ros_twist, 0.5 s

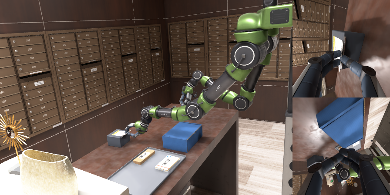R 571 -124 210, 1 71 -71, -90 31 30, 0, tips 0 -3 143, 12 4 146, -12 5 145. L 846 175 89, 90 8 -42, -42 -4 -91, 0, tips 0 6 144, 12 -7 146, -12 -7 146. Base. Camera -121 1315 723, 55 -79 -26, -83 -54 -10

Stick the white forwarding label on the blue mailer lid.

right_twist: {linear: {x: 0.000, y: 0.000, z: 0.000}, angular: {x: 0.00, y: 0.00, z: 0.00}}
right_gripper: {position: 0.000}
right_thumb: {thumb_x: 0.000, thumb_y: 0.000, thumb_z: 0.000}
right_index: {index_x: 0.000, index_y: 0.000, index_z: 0.000}
right_middle: {middle_x: 0.000, middle_y: 0.000, middle_z: 0.000}
left_twist: {linear: {x: 0.005, y: -0.001, z: 0.116}, angular: {x: 0.00, y: -0.06, z: 0.00}}
left_gripper: {position: 0.000}
left_thumb: {thumb_x: 0.000, thumb_y: 0.000, thumb_z: 0.000}
left_index: {index_x: 0.000, index_y: 0.002, index_z: 0.000}
left_middle: {middle_x: 0.000, middle_y: 0.002, middle_z: 0.000}
cmd_vel: {linear: {x: 0.000, y: 0.000}, angular: {z: 0.000}}
